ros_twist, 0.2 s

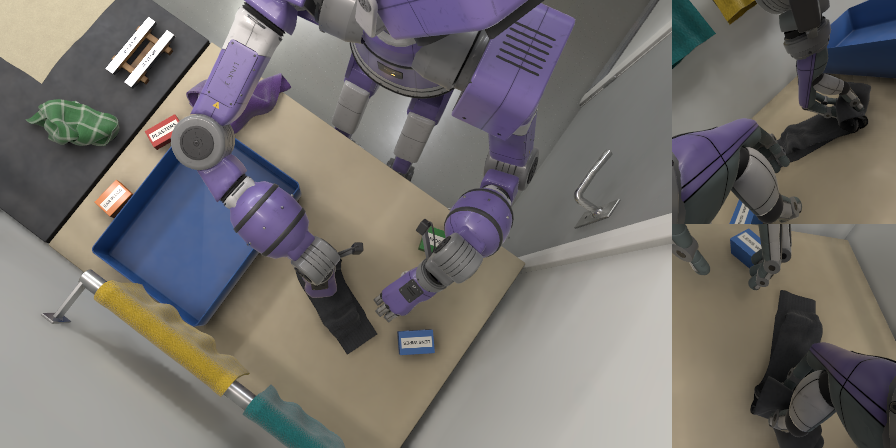R 418 38 33, -43 -29 -85, 72 45 -52, 9, tips 16 30 125, 21 54 126, 4 53 126, -13 48 122. L 410 202 84, 0 0 -100, -91 43 0, 40, tips 15 -19 124, 21 -75 125, 4 -75 125, -12 -75 122. Base. Camera 498 108 1302, -13 -7 -99, -44 90 0

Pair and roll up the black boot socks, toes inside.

right_twist: {linear: {x: 0.018, y: 0.017, z: 0.001}, angular: {x: -0.31, y: 0.33, z: 0.40}}
right_gripper: {position: 0.000}
right_thumb: {thumb_x: 0.000, thumb_y: -0.007, thumb_z: 0.006}
right_index: {index_x: 0.000, index_y: 0.000, index_z: 0.000}
right_middle: {middle_x: 0.000, middle_y: 0.000, middle_z: 0.000}
right_ring: {ring_x: 0.000, ring_y: 0.000, ring_z: 0.000}
left_twist: {linear: {x: 0.000, y: 0.000, z: 0.000}, angular: {x: 0.00, y: 0.00, z: 0.00}}
left_gripper: {position: 0.040}
left_thumb: {thumb_x: 0.000, thumb_y: 0.000, thumb_z: 0.000}
left_index: {index_x: 0.000, index_y: 0.000, index_z: 0.000}
left_middle: {middle_x: 0.000, middle_y: 0.000, middle_z: 0.000}
left_ring: {ring_x: 0.000, ring_y: 0.000, ring_z: 0.000}
cmd_vel: {linear: {x: 0.000, y: 0.000}, angular: {z: 0.00}}
